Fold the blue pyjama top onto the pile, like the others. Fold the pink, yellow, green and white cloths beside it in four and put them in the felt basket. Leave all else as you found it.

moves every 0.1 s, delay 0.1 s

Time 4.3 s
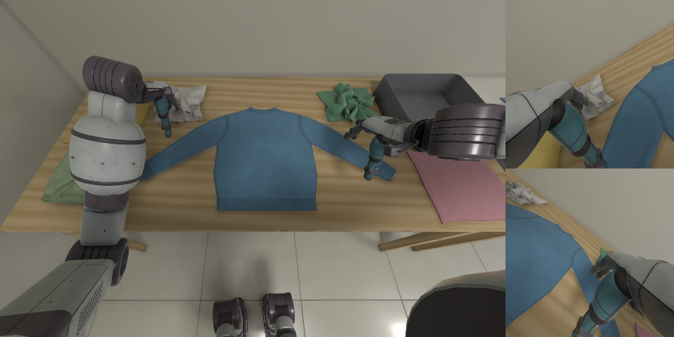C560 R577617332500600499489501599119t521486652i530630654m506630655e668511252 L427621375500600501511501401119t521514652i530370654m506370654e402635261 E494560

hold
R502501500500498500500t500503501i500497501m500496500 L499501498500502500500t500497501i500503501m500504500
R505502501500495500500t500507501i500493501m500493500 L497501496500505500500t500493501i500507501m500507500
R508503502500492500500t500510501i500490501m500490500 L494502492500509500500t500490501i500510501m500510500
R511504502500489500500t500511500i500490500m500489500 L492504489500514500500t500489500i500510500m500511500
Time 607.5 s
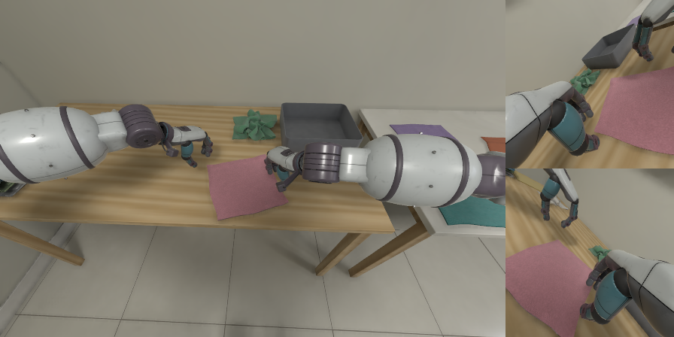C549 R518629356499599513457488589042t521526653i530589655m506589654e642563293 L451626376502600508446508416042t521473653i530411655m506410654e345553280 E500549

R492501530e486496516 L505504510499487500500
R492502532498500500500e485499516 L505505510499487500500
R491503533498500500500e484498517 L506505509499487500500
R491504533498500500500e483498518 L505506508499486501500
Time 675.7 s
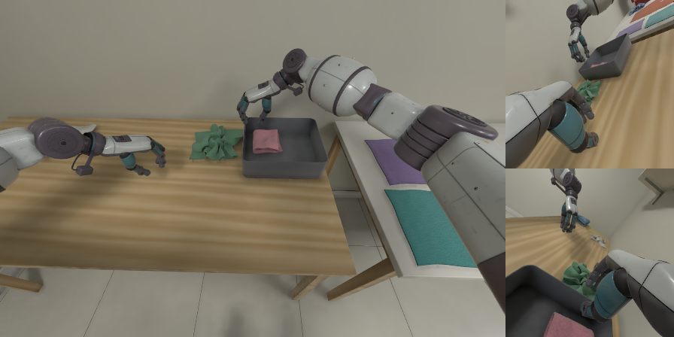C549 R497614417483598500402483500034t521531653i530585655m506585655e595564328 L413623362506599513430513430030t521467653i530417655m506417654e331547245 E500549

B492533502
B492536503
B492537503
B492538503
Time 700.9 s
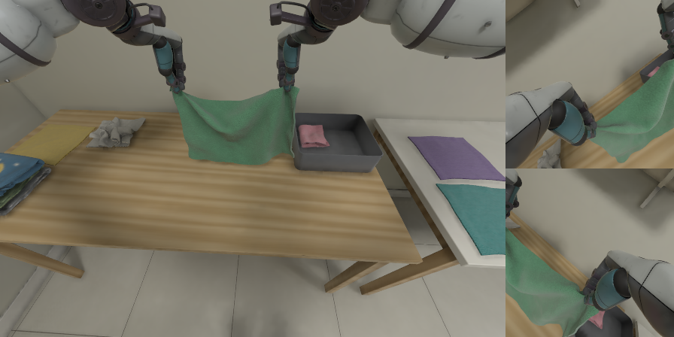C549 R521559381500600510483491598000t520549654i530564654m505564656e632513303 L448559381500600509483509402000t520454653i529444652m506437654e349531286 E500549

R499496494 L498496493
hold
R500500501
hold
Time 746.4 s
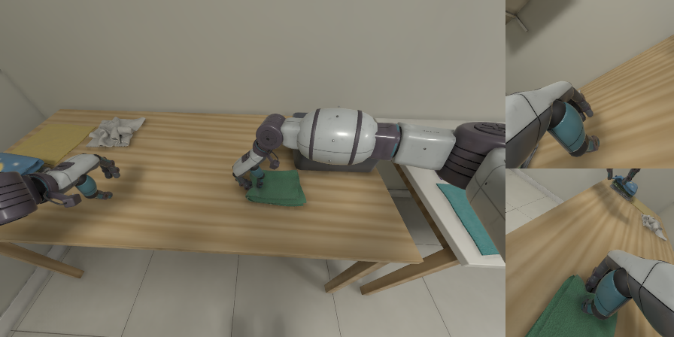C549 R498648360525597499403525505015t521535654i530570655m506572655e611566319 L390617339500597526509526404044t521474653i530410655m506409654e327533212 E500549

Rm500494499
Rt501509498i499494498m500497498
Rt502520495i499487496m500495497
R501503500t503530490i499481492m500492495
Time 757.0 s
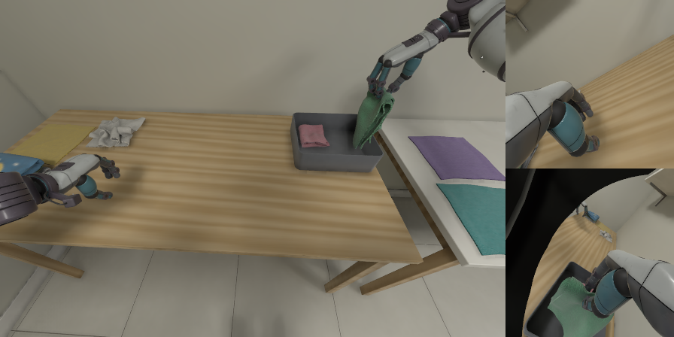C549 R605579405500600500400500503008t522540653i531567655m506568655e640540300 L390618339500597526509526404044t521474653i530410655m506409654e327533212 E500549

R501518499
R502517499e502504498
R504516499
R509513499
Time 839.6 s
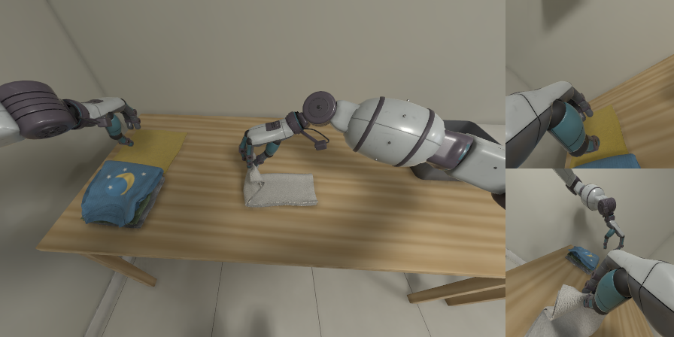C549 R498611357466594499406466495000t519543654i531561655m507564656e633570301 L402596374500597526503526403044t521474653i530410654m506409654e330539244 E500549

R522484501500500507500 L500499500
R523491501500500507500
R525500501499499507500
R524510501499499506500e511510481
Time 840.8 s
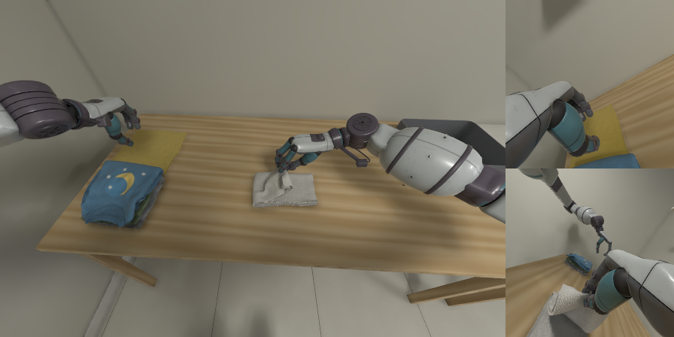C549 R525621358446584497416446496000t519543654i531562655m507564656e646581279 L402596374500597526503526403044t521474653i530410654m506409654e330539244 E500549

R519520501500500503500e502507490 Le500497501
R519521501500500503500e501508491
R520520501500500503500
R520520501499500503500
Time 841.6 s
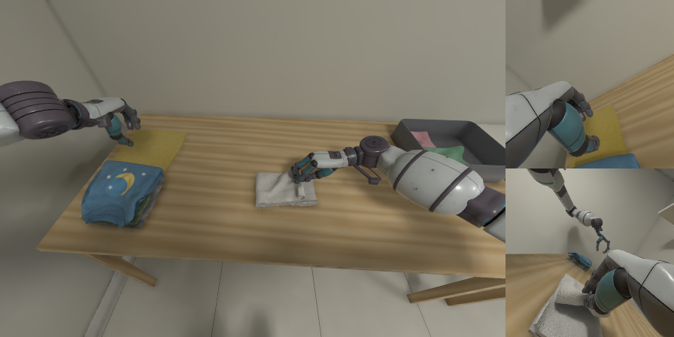C549 R541637359439579497421439496000t519544654i531562655m507564656e647588271 L402596374500597526503526403044t521474653i530410654m506409654e330538244 E500549

R514508501
R507503501
hold
hold
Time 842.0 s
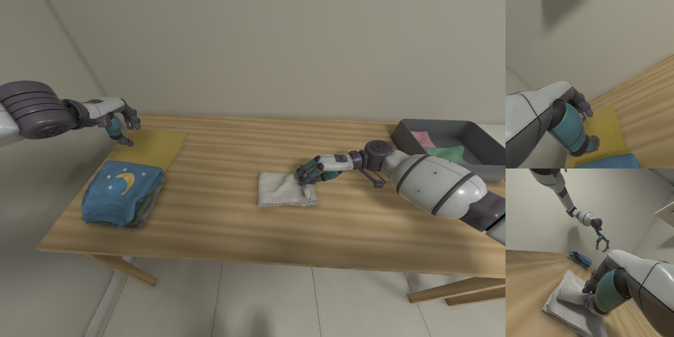C549 R546640360438579497422438496000t519544654i531562655m507564656e648589269 L402596374500597526503526403044t521474653i530410654m506409654e330538244 E500549

R500500500
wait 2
R501500500
R502500500e501496502
R503501500
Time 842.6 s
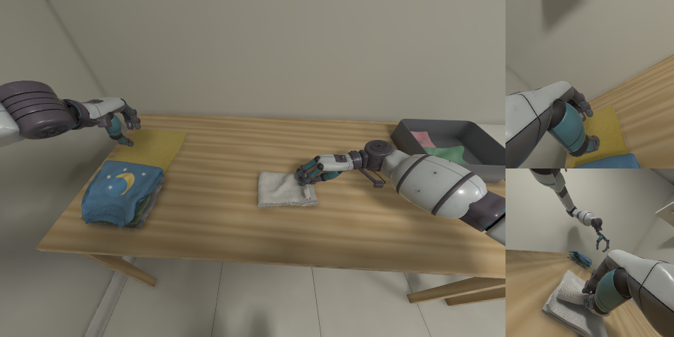C549 R546640360438579497421438496000t519544654i531562655m507564656e648589269 L402596374500597526503526403044t521474653i530410654m506409654e330538244 E500549

R503501500
R502502500
R501500500
hold
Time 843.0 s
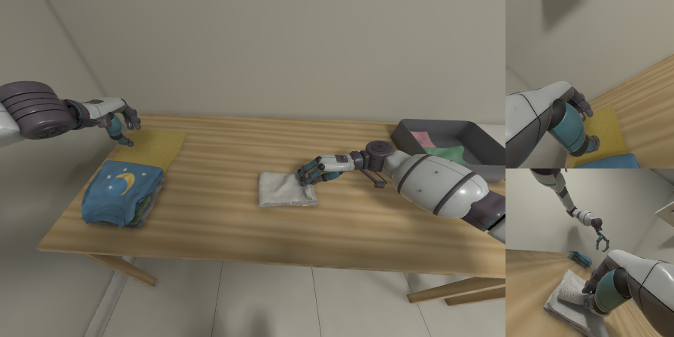C549 R547641360438579497421438496000t519544654i531562655m507564656e648588270 L402596374500597526503526403044t521474653i530410654m506409654e330538244 E500549

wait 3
Rt505528489i497484493m499489494
Rt504513495i498499498m499501497
Rt503496499i500514501m499511498
Rt504489500i502515500m501517499
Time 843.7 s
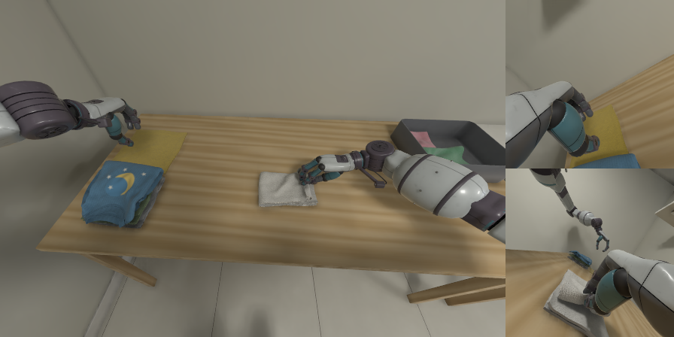C549 R547641360438579497421438496000t517544653i528563655m505565656e648588270 L402596374500597526503526403044t521474653i530410654m506409654e330538244 E500549

Rt504487501i501519500m501515499
Ri500514499m500511500
Rt501497500i500507500m500504500
Ri500501500
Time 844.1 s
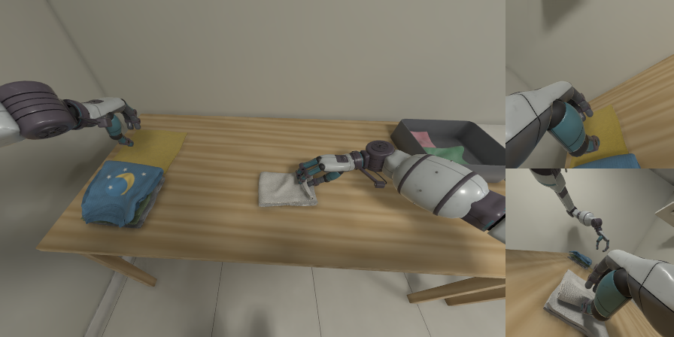C549 R547641360438579497421438496030t521533654i530583655m506583654e648588270 L402596374500597526503526403044t521474653i530410654m506409654e330538244 E500549

R500499500t500501500i500498500m500499500
R501499500
R501499500
R501499500
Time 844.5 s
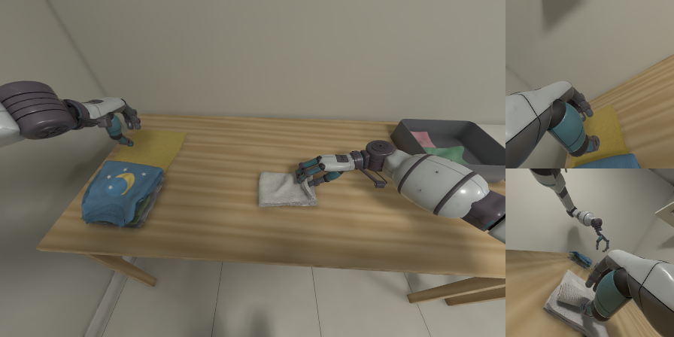C549 R547641360438579497421438496031t522533653i530584654m506584654e648588269 L402596374500597526503526403044t521474653i530410654m506409654e330538244 E500549

R501498500
hold
hold
R501499500
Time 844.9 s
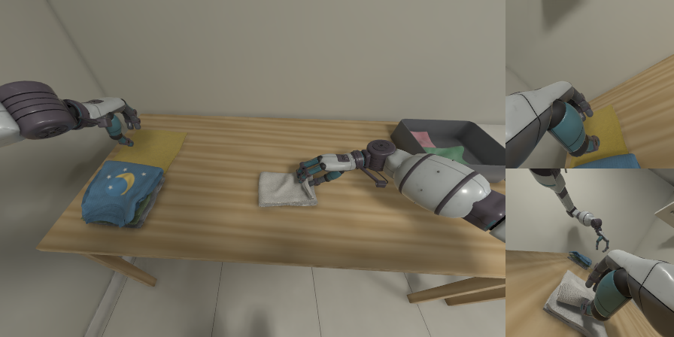C549 R548640360438579497421438496030t522533654i530583654m506583654e648588269 L402596374500597526503526403044t521474653i530410654m506409654e330538244 E500549

hold
hold
R500499500
hold
hold
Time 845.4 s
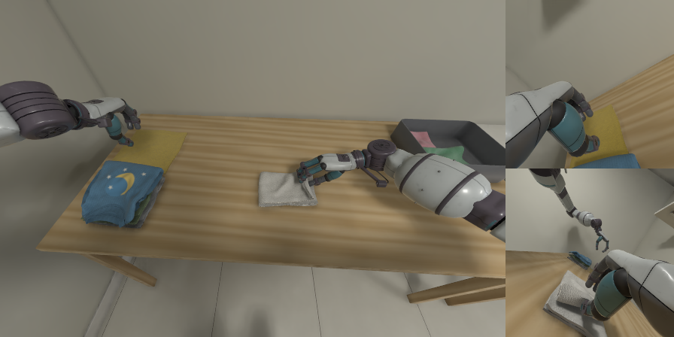C549 R548640360438579497421438496030t522533654i530583654m506583654e649588269 L402596374500597526503526403044t521474653i530410654m506409654e330538244 E500549

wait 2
R501500500500500498500
R503501500500500497500
R506501501500500495500
R507501501500500493500
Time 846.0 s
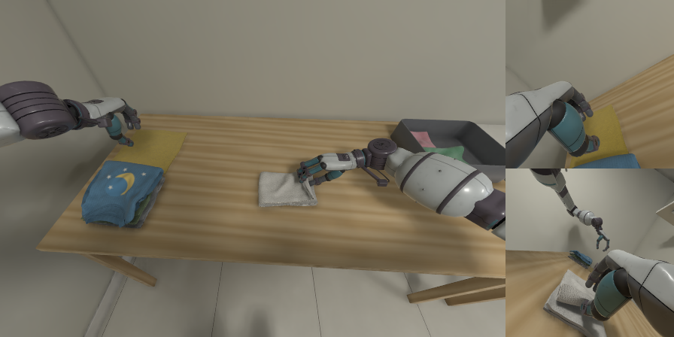C549 R549640360440580497420440496030t522533654i530583654m506583654e649587269 L402596374500597526503526403044t521474653i530410654m506409654e330538244 E500549

R508500501500500493500
R509501500500500493500
R510502500500500493500
R511503501501500492500
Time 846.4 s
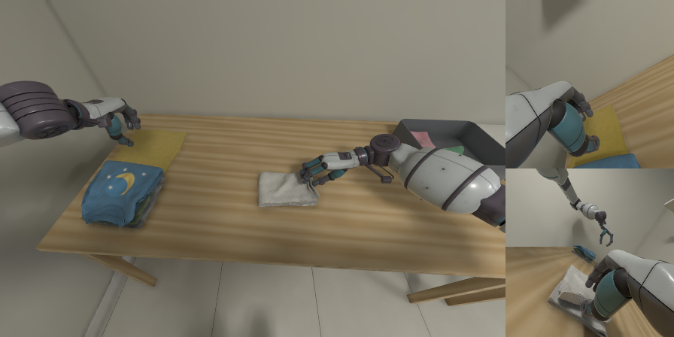C549 R552641360448586497414448496030t522533654i530583654m506583654e650583270 L402596374500597526503526403044t521474653i530410654m506409654e330538244 E500549

R511503500501500492500
R513502500500500493500
R517500501500500495500e505490500
R520499501500500496500e505490499
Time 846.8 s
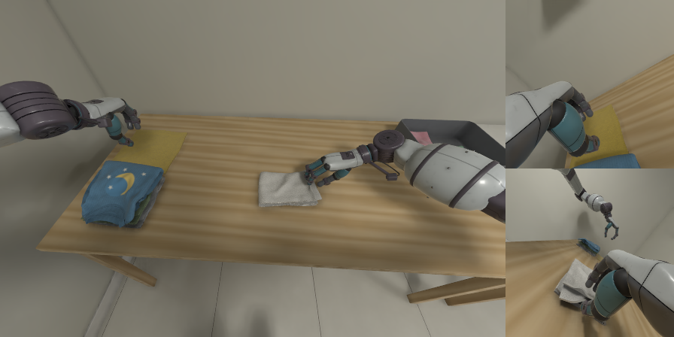C549 R558642360458591498409458496030t522533654i530583654m506583654e652580269 L402596374500597526503526403044t521474653i530410654m506409654e330538244 E500549

R519497500500500497500e505492497
R516494501500500497500e504492497
R511490500500500497500e504491499
R506483501500500496500
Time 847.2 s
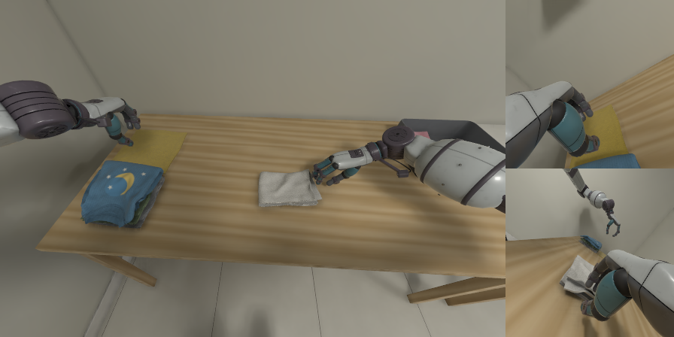C549 R566641360463593498407463496030t522533654i530583654m506583654e654576268 L402596374500597526503526403044t521474653i530410654m506409654e329538244 E500549

R503479500500500496500
R502475500500500496500
R500478500500500496500
R497480501500499496500
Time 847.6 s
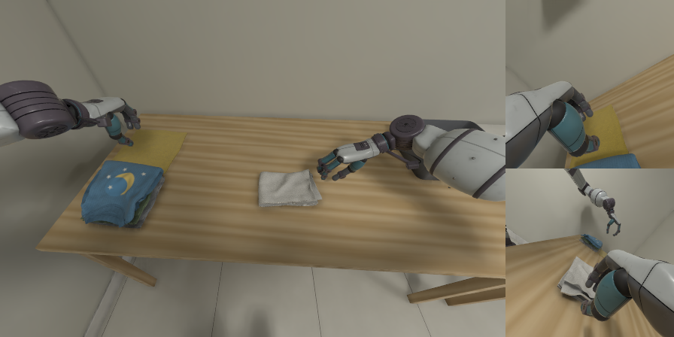C549 R568633360468595499405468496030t522533654i530583654m506583654e656571267 L402596374500597526503526403044t521474653i530410654m506409654e330538244 E500549

R494484502500499496500
R490484504500500496500
R487484504500500496500
R484484505500500496500e496492513
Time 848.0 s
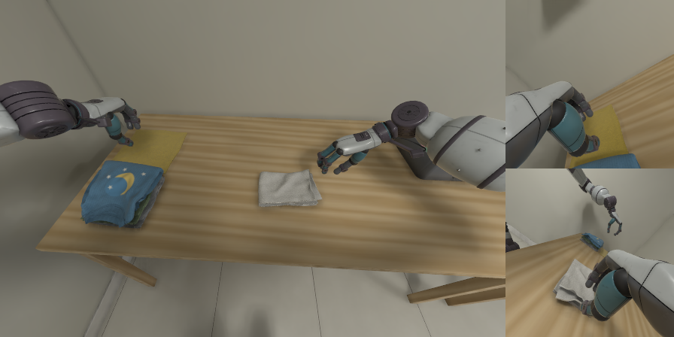C549 R566625361474597499404474495030t522533654i530583654m506583654e656568270 L402596374500597526503526403044t521474653i530410654m506409654e330538244 E500549

R481485506500500496500
R480487507500500496500
R482490506500500496500
R486493504
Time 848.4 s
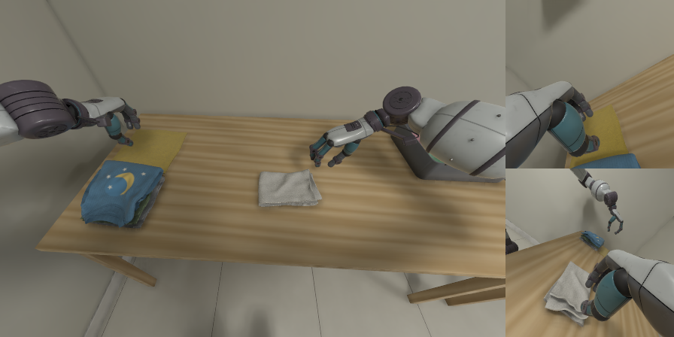C549 R559618364480598499402480495030t522533654i530583654m506583654e654566276 L402596373500597526504526403044t521474653i530410654m506409654e330538244 E500549

R493496502
R498499500
hold
hold
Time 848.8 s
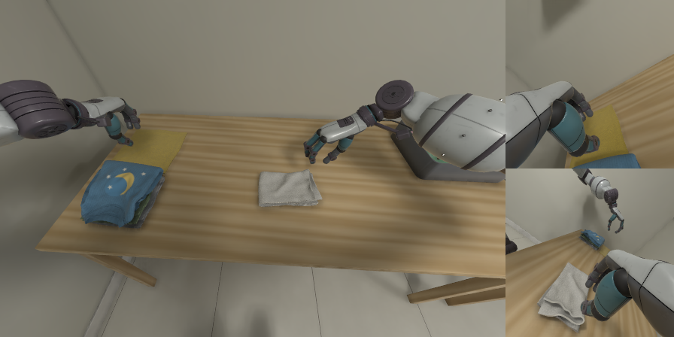C549 R555617365482598499402482495030t522533654i530583654m506583654e652566278 L402596373500597526503526403044t521474653i530410654m506409654e330538244 E500549

R490500497500501498500t500498500i500502500m500502500
R479501494500501497500t500495500i500505500m500505500
R468502491500502496500t500491500i500508500m500508500
R462504490500502494500i500507500m500507500e491499514
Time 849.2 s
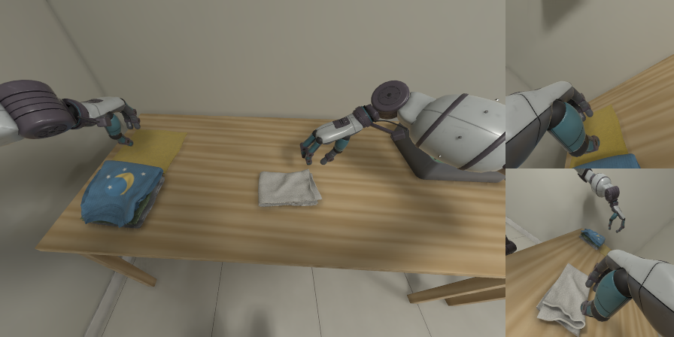C549 R551617363484599499401484496034t522531654i530585654m506585654e651566280 L402595373500597526503526403044t521474653i530410654m506409654e329538244 E500549

R459506489500502494500e488498518
R461508490500502494500
R463511492500503494500
R465512493501503494500
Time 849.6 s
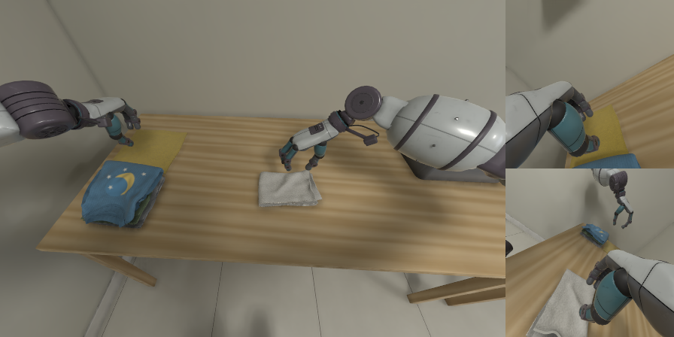C549 R535620359494600499400494499048t522524654i530592654m506592654e646566287 L402596374500597526503526403044t521474653i530410654m506409654e330538245 E500549

R467513494501502494500
R469513495500502494500
R471516497500502494500e480504521
R473520498500501494500e479504521
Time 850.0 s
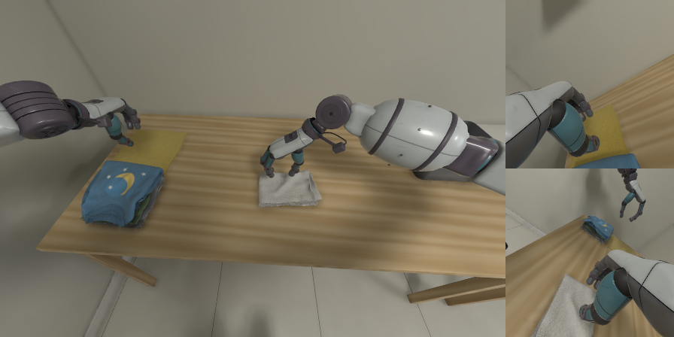C549 R521625356503600499400503503048t522524654i530592654m506592654e638569296 L402596374500597526503526403044t521474653i530410654m506409654e330538244 E500549

R475526499500500494500e478508519
R477529501500500494500e477511517
R482527502500500495500e481510513
R488520501501500497500
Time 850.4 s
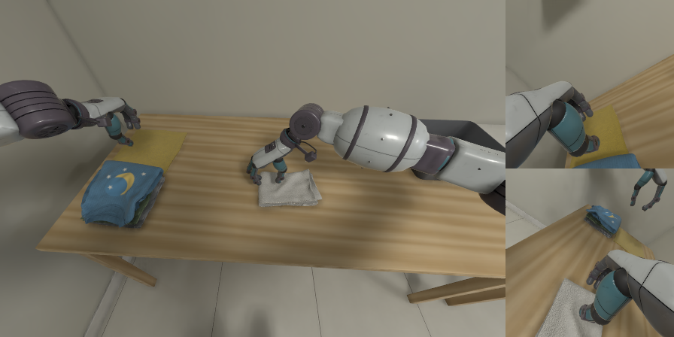C549 R511636356512599499401513504048t522524654i530592654m506592654e628572304 L402596374500597526504526403044t521474653i530410654m506409654e330538244 E500549

R495511501
R499503500
R500500500500500500500
hold
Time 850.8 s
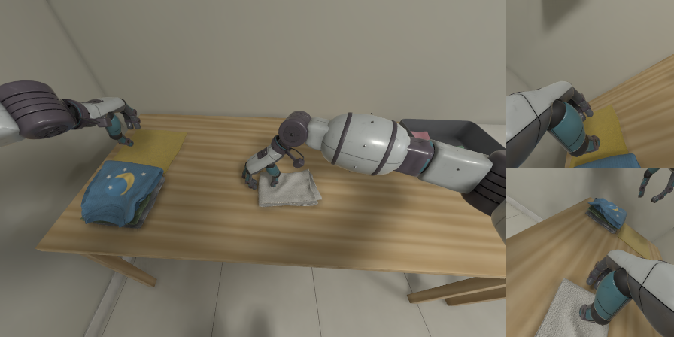C549 R508641357515599500401515504048t522524654i530592654m506592654e624574307 L402596374500597526503526403044t521474653i530410654m506409654e330538244 E500549

hold
R500502500
R500504500
R500508500
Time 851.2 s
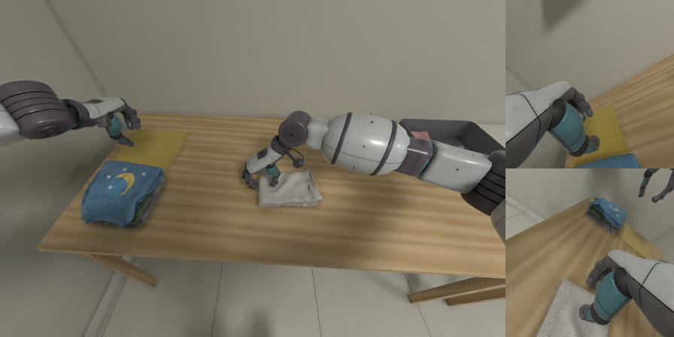C549 R508642357516599499401516504048t522524654i530592654m506592654e624574307 L402596374500597526503526403044t521474653i530410654m506409654e330538244 E500549

R500510500
R500511500
R500510500
R500509500
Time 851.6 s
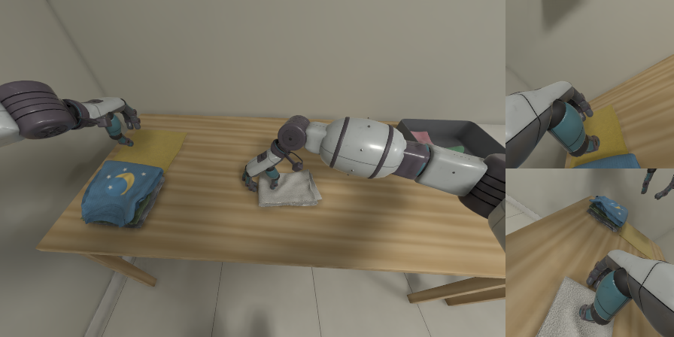C549 R508646357515599499401515504048t522524654i530592654m506592654e624576306 L402596374500597526503526403044t521474653i530410654m506409654e330538244 E500549

R500506500
R500503500
R500502500
hold
Rt499500499
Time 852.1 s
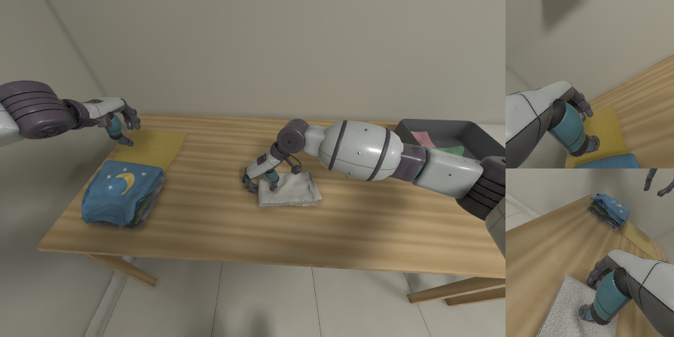C549 R508648357516599499401516504048t522524653i530592654m506592654e623578306 L402596374500597526503526403044t521474653i530410654m506409654e330538244 E500549

Rt499504500i500499500m500498500
R501502500500500500500t500506500i500496500m500495500
R502502500500500499500t500505500
R503502500500500498500t500505500i500496500m500495500
Rt500505500i500496500m500495500
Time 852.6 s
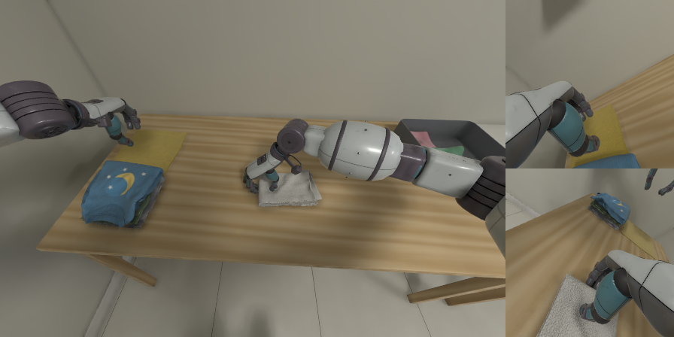C549 R508648357517599500402517504041t522526653i530589654m506588654e623577306 L402596374500597526503526403044t521474653i530410654m506409654e330538245 E500549

R502502499500500499500t500505500i500496500m500495500
R503502499500500499500t500505500i500496500m500495500
R503502500500500498500t500506499i500496500m500495500
R503502500t500506500i500496500m500495500
